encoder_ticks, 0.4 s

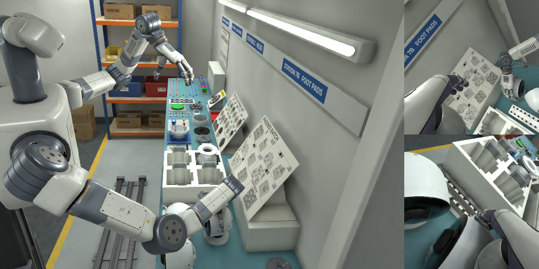R joints 48 13 -51 58 69 -70 -60, 597 -47 107, -1 -10 -99, 7 99 -10, 96, tips 16 -23 118, 21 115 119, 4 114 121, -13 113 118, -28 105 102. L joints 86 46 -38 105 92 -102 13, 490 194 601, 0 -1 -100, -71 71 0, 96, tips 15 21 118, 21 -115 119, 4 -116 120, -13 -115 116, -28 -112 97. Torso joints 856. Base. Camera 204 -817 929, 34 82 -47, 93 -36 4
2594,2196,1471,2705,2831,1249,1361,96,16,-23,118,21,115,119,4,114,121,-13,113,118,-28,105,102,3030,2571,1610,3244,3094,891,2198,96,15,21,118,21,-115,119,4,-116,120,-13,-115,116,-28,-112,97,856,0,0,2048

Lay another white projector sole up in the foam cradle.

2635,2232,1465,2807,2846,1185,1449,96,14,3,125,21,95,125,4,104,123,-12,109,120,-28,105,102,3029,2573,1611,3246,3095,892,2198,96,15,21,118,21,-115,118,4,-116,120,-13,-115,116,-28,-112,97,857,0,0,2048
